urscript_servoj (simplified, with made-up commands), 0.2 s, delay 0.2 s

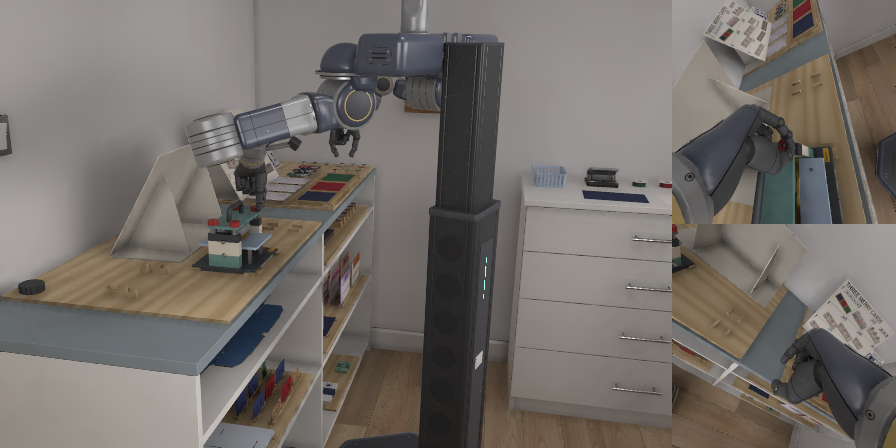R joints 95 74 -81 123 77 -69 6, 385 -299 214, -1 -1 -100, 94 34 -1, 17, tips 15 25 124, 15 69 125, 6 43 74, -10 40 66, -22 39 60. L joints 61 78 -103 121 62 -50 19, 392 111 137, -1 1 -100, -68 73 1, 0, tips 18 -37 123, 24 -46 118, 6 -45 63, -10 -43 56, -22 -42 51. Torso joints 653. Base. Camera -664 1453 569, 50 -82 -27, -85 -53 1
right: servoj([1.6547, 1.2941, -1.4215, 2.1512, 1.3456, -1.2099, 0.1069])
right: rq_move(211)
right: set_thumb([0.015, 0.025, 0.124])
right: set_index([0.015, 0.069, 0.125])
right: set_middle([0.006, 0.043, 0.074])
right: set_ring([-0.010, 0.040, 0.066])
right: set_little([-0.022, 0.039, 0.060])
left: servoj([1.0613, 1.3664, -1.8037, 2.1064, 1.0838, -0.8711, 0.3372])
left: rq_move(255)
left: set_thumb([0.018, -0.037, 0.123])
left: set_index([0.024, -0.046, 0.118])
left: set_middle([0.006, -0.045, 0.063])
left: set_ring([-0.010, -0.043, 0.056])
left: set_little([-0.022, -0.042, 0.051])
set_torso([0.653])
set_base([0.000, 0.000, 0.0000])

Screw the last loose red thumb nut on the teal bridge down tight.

right: servoj([1.6454, 1.2954, -1.4230, 2.1463, 1.3415, -1.2096, 0.1118])
right: set_thumb([0.014, 0.024, 0.124])
right: set_middle([0.007, 0.043, 0.074])
right: set_little([-0.021, 0.039, 0.060])
left: servoj([1.0502, 1.4145, -1.7949, 1.9910, 1.4335, -0.7917, -0.1641])
left: set_thumb([0.019, -0.064, 0.111])
left: set_index([0.020, -0.036, 0.114])
left: set_ring([-0.011, -0.043, 0.056])
left: set_little([-0.021, -0.042, 0.050])
set_base([0.000, 0.000, -0.0003])
